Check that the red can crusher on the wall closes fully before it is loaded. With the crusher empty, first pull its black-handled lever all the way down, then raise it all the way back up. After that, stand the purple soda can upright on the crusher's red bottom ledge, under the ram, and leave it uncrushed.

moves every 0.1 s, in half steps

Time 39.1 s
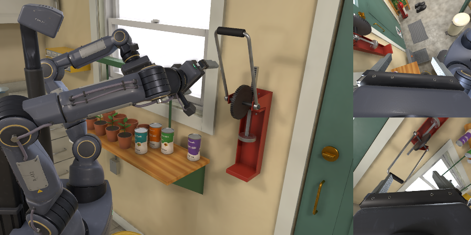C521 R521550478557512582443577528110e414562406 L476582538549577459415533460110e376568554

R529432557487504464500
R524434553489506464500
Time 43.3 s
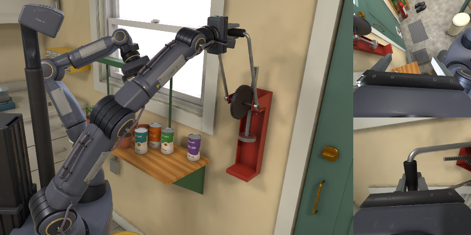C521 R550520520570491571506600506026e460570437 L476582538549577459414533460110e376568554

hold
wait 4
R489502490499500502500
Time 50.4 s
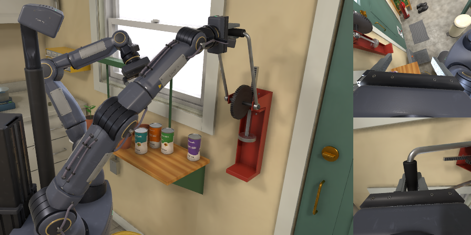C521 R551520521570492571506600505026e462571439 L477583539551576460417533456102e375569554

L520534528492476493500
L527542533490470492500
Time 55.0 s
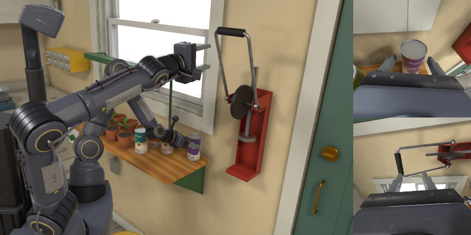C521 R525538495570491571506600506054e427564403 L527663596578542546551500414086e439570573

L521524514
L514518509
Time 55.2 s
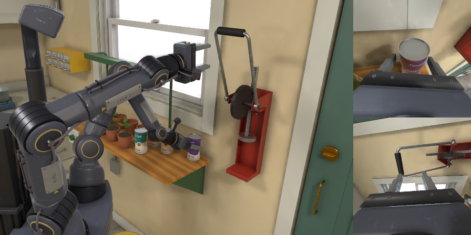C521 R525538494570491571506600506054e427564403 L529665598578542546551500414086e443573574

L507508505
hold
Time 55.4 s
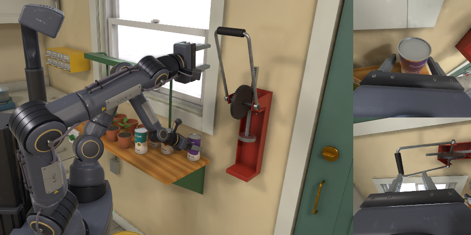C521 R525538494570491571506600506054e427564403 L530666598578542546551500414086e444574575

hold
L497498497500500500475
hold
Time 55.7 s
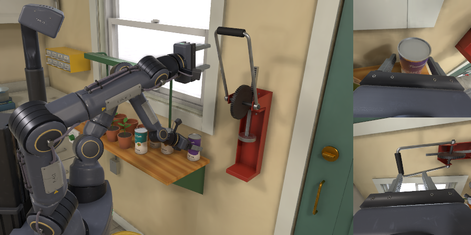C521 R525538494570491571506600506054e427564403 L530666598578542546551500414086e444574575

L498498499
hold
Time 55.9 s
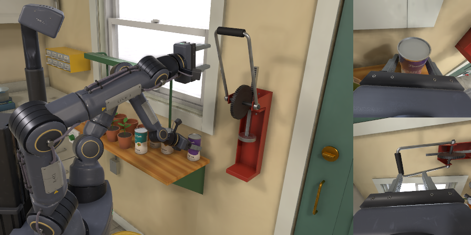C521 R525538494570491571506600506054e427564403 L530666598578542546551500414065e444574575

hold
hold
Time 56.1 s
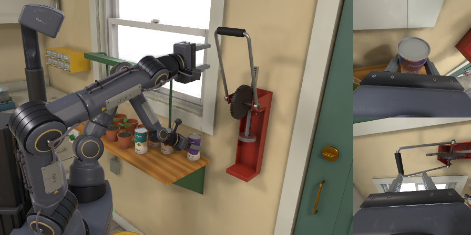C521 R525538494570491571506600506054e427564403 L530666598578542546551500414064e444574575

hold
hold
L497484497500500500496
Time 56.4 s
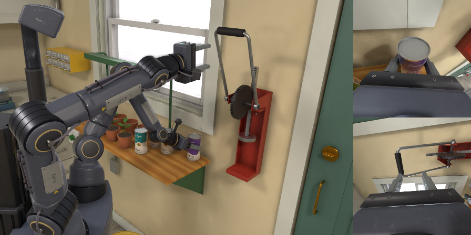C521 R525538494570491571506600506054e427564403 L530666598578542546551500414064e444574575

L496468494
L497448480500498500500
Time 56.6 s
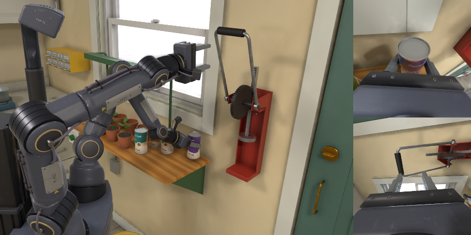C521 R525538494570491571506600506054e427564403 L529662597578542546551500414064e442572574

L501438462500496500500
L516448431500494500500
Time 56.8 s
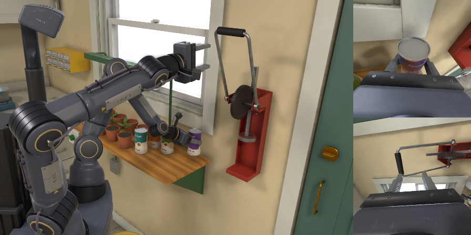C521 R525538494570491571506600506054e427564403 L530656593577542548553500415063e438569571

L529472408500490500505
L537486396500488500500
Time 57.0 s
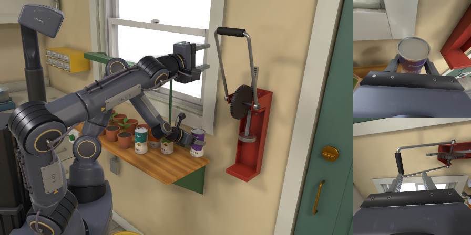C521 R525538494570491571506600506054e427564403 L533654582575542551556500417063e440568567

L538490395500488500500
L538490395500488500500
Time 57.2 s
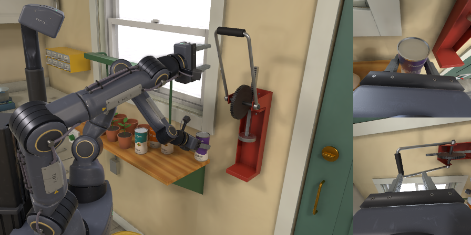C521 R525538494570491571506600506054e427564403 L536653574574542553558500419063e446569564

L536492394500488500500
L538492393500488500500
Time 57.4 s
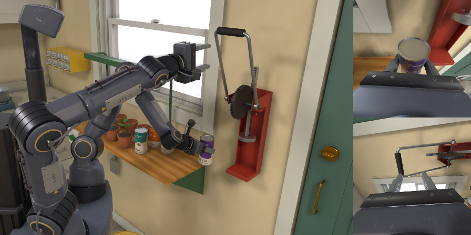C521 R525538494570491571506600506054e427564403 L541652560570543557563500422063e452571559

L541492396501488498500
L550492401501488498500
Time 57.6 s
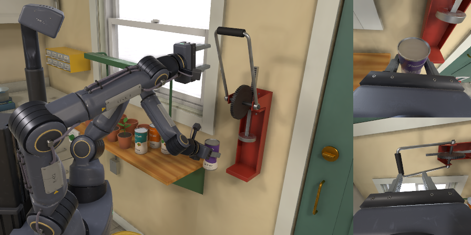C521 R525538494570491571506600506054e427564403 L546651550568542560566500425063e459573553

L560492409500488500500
L570496427498490499500
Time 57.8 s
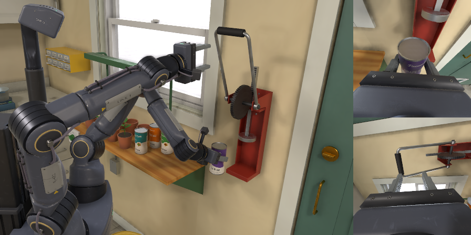C521 R525538494570491571506600506054e427564403 L552651540565543563569501428063e466576546

L573498445499494497500
L557500471501496498500
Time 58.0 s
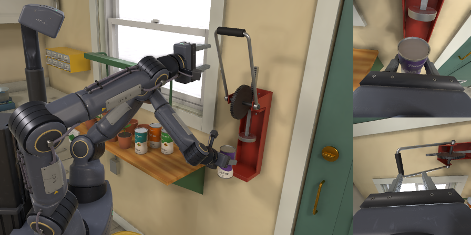C521 R525538494570491571506600506054e426564403 L560651535564542564571500430063e472581541

L536500489
L518498498
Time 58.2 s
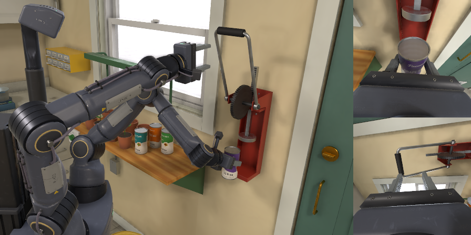C521 R525538494570491571506600506054e426564403 L563651534563542565572500430063e475584539

L506498500
hold
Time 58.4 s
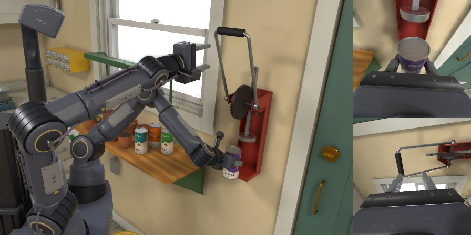C521 R525538494570491571506600506054e426564403 L564651534564542565571500430063e475584539

hold
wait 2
L499498502
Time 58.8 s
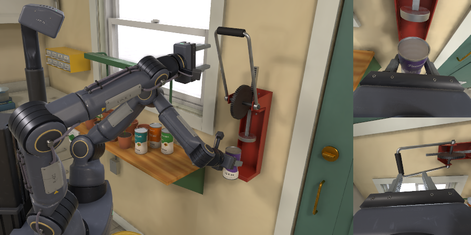C521 R525538494570491571506600506054e426564403 L564651534564542565571500430063e475584539

hold
hold
